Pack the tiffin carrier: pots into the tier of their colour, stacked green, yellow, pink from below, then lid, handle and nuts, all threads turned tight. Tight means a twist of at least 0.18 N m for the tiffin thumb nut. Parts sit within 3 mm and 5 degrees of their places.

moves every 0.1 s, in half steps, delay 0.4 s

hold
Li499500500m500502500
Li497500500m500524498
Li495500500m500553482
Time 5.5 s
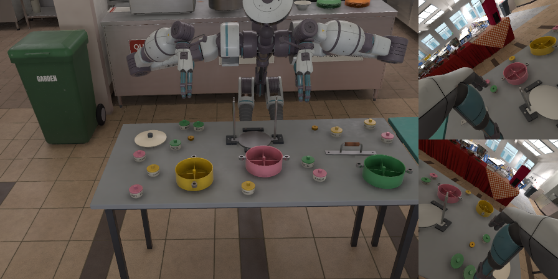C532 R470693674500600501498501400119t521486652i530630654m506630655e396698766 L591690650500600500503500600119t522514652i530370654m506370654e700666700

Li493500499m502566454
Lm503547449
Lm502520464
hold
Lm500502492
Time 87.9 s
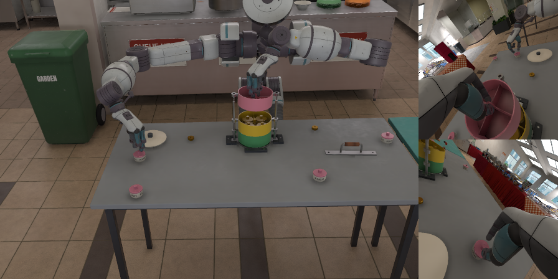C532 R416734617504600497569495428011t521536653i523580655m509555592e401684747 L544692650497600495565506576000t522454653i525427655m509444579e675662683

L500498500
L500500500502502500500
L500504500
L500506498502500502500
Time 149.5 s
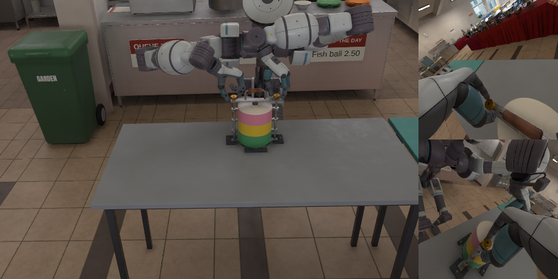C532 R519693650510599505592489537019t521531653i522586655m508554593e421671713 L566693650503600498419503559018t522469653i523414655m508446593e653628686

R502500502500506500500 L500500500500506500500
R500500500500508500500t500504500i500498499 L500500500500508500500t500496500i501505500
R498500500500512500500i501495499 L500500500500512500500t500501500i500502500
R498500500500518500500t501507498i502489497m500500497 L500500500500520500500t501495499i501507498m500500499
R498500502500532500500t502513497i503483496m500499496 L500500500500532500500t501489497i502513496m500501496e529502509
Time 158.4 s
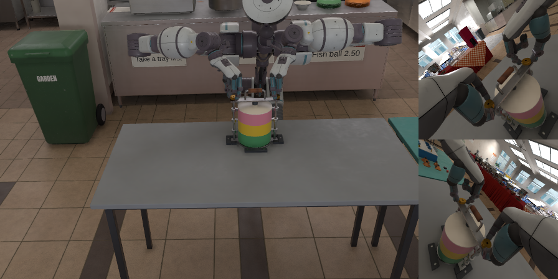C532 R519693651506600493554491416011t521536653i523581654m509556579e406663738 L566693650497600492544508589012t522464652i523419655m509444578e691646699

R504500500504570502500 L500500496502570504500
R504500500504572502500e562452432 L500500496502570502500e485548476
R504498498506576503500 L500500498502576502500
R504498498506582503500 L498500498502582500500e451546450
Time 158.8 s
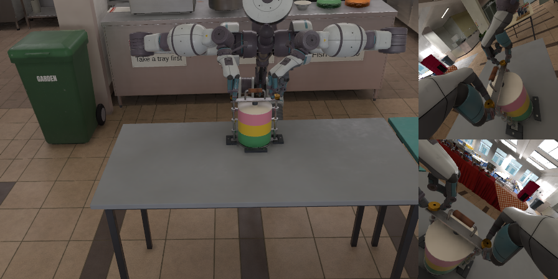C532 R519693651501600493503493400012t521536653i523580654m509556579e411660730 L566693650492599494584510554011t522463652i523419655m509444578e700656702

R504500498506584501500e578458432 L498500496502586500500
R504498498504572500500e568454451 L498500498502580500500
R502498498504554502500e553450472 L498500500502566498500t499486496
R502498498502530502500 L498500500502540498500
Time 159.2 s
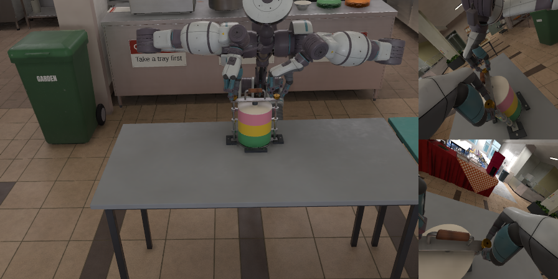C532 R519693651499600496450496413012t521536653i523580654m509556579e423651717 L566693649489599499599511502012t522464652i523420655m509444578e697667697

hold
hold
R500500500500500500500t506515496 L500500500500500498500t498489497i502513496
hold
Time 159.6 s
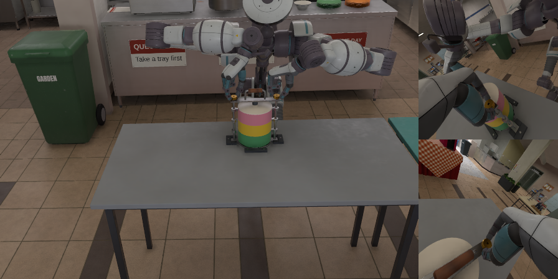C532 R519693651497600499416497446012t520536653i523580654m509556579e436642707 L566693649490599505587512452012t523464652i523420655m509444578e683674686

hold
hold
R502500498502496500500t503513496i501489497 L500500500500498500500t499490498i502511497
R502500498502494500500t501506499i500495499 L500500498500496500500t500496499i501505499
